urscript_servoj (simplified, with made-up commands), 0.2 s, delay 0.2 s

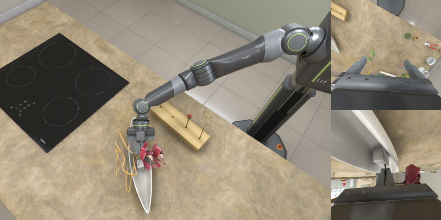R joints 29 56 32 103 -60 -79, 605 -648 70, 75 28 -59, -35 94 1, 4. L joints 120 -4 3 25 -115 28, 623 -48 481, 0 0 -100, 0 100 0, 110. Torso joints 822. Camera 895 -477 979, -50 -14 -85, -34 94 4
right: servoj([0.4979, 0.9709, 0.5566, 1.7919, -1.0454, -1.3738])
right: rq_move(246)
left: servoj([2.0890, -0.0684, 0.0516, 0.4381, -2.0060, 0.4935])
left: rq_move(0)
set_torso([0.822])

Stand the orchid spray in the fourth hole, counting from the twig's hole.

right: servoj([0.4552, 1.0187, 0.6905, 1.7829, -1.0460, -1.2530])
right: rq_move(243)
